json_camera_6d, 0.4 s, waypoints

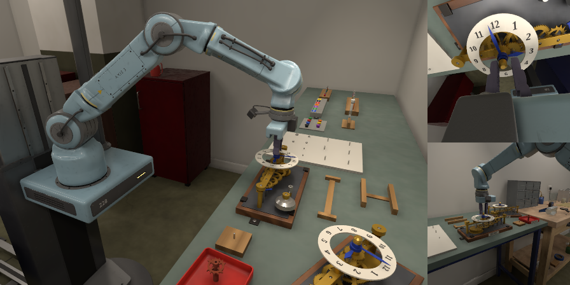R 187 13 797, 0 92 40, -43 36 -82, 20. Base. Camera 461, 0 -91 -41
{"arm": {"position": [0.187, 0.013, 0.797], "rotation": [0.902, 0.171, -0.397, -0.432, 0.364, -0.825], "gripper": 0.020}, "base": [0.000, 0.000, 0.000]}

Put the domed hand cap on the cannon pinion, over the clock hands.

{"arm": {"position": [0.188, 0.004, 0.794], "rotation": [0.902, 0.171, -0.397, -0.432, 0.364, -0.825], "gripper": 0.020}, "base": [0.000, 0.000, 0.000]}
